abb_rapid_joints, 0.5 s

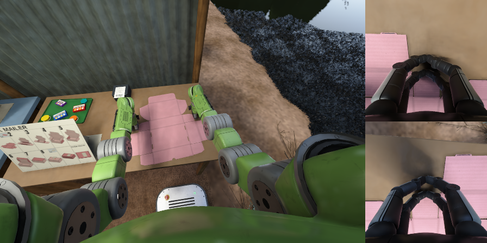R joints -4 32 25 21 146 92 -27, 624 -186 17, 2 -11 -99, -100 -10 -1, 0, tips 18 -5 146, 18 4 146, -18 5 146, -18 -5 146. L joints 4 17 41 23 144 97 -27, 583 265 17, -1 12 -99, 100 9 0, 0, tips 18 5 146, 18 -4 146, -18 -5 146, -18 5 146. Torso joints 767. Base. Camera 100 -8 819, 52 -7 -85, -14 -99 0
T_ROB_R: MoveAbsJ [-4.1,32.1,24.5,20.7,146.3,91.7,-27.3], vmax, fine, tool0;
T_ROB_R: g_MoveTo 0.0;
T_ROB_R: Set_thumb [18.4,-5.1,145.7];
T_ROB_R: Set_index [18.4,4.3,146.0];
T_ROB_R: Set_middle [-18.4,4.6,146.2];
T_ROB_R: Set_ring [-18.4,-4.7,146.2];
T_ROB_L: MoveAbsJ [4.3,16.9,40.5,23.3,144.0,96.6,-27.3], vmax, fine, tool0;
T_ROB_L: g_MoveTo 0.0;
T_ROB_L: Set_thumb [18.4,5.4,146.0];
T_ROB_L: Set_index [18.4,-4.0,146.2];
T_ROB_L: Set_middle [-18.4,-4.7,146.3];
T_ROB_L: Set_ring [-18.4,4.5,146.2];
Set_torso [767.3];
Set_base [0.0,0.0,0.0];

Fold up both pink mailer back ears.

T_ROB_R: MoveAbsJ [-0.2,29.6,26.7,21.9,145.8,93.4,-26.6], vmax, fine, tool0;
T_ROB_R: Set_thumb [18.4,18.0,131.3];
T_ROB_R: Set_index [18.4,-29.9,121.5];
T_ROB_R: Set_middle [-18.4,-30.5,121.7];
T_ROB_R: Set_ring [-18.4,30.4,121.7];
T_ROB_L: MoveAbsJ [0.1,29.1,31.2,15.7,146.7,90.5,-25.0], vmax, fine, tool0;
T_ROB_L: Set_thumb [18.4,-19.0,130.8];
T_ROB_L: Set_index [18.4,31.0,121.7];
T_ROB_L: Set_middle [-18.4,31.1,121.9];
T_ROB_L: Set_ring [-18.4,-31.1,121.9];
Set_torso [765.4];
Set_base [0.1,0.0,0.0];
